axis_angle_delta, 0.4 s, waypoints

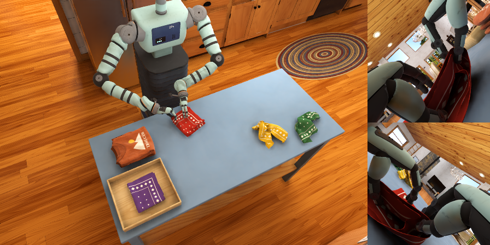R 519 -137 891, 42 45 -79, 53 58 62, 0, tips 13 30 106, 20 42 106, 3 42 106. L 511 -69 869, 64 -17 -75, -72 20 -66, 41, tips 13 -13 104, 18 -66 105, 3 -67 106. Base. Camera 1304 -494 2098, -50 27 -82, 43 90 3

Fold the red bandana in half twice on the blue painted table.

right position: 0.3 -0.8 -1.1; rotation: 0.09 0.02 -1.00 0.3; thumb: 0.1 1.7 -0.6; index: -0.2 -1.0 -0.3; middle: 0.1 -0.5 -0.3
left position: 0.0 0.0 -0.2; gripper: 5.1; thumb: 0.1 1.0 0.0; index: 0.0 0.0 0.0; middle: 0.0 0.0 0.0
base: 0.0 0.0 0.0
